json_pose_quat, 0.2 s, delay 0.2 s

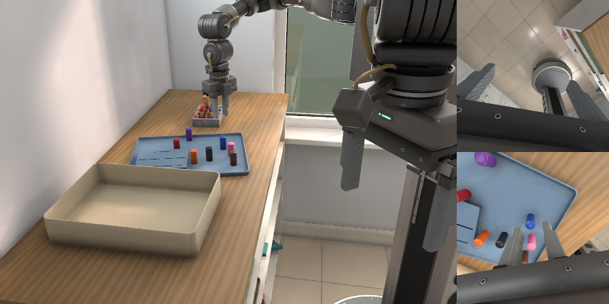R 337 -550 986, 0 -1 -100, -97 -23 0, 30. L 562 394 1260, 0 0 -100, 0 -100 0, 110. Base. Camera 868 658 1519, -37 -81 -46, -90 43 -3
{"right": {"position": [0.337, -0.550, 0.986], "rotation": [0.003, 0.783, -0.622, 0.004], "gripper": 0.030}, "left": {"position": [0.562, 0.394, 1.260], "rotation": [0.000, -1.000, 0.000, 0.000], "gripper": 0.110}, "base": [0.000, 0.000, 0.000]}

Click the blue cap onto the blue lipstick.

{"right": {"position": [0.343, -0.525, 0.965], "rotation": [0.001, 0.783, -0.622, 0.001]}, "left": {"position": [0.563, 0.393, 1.259]}}
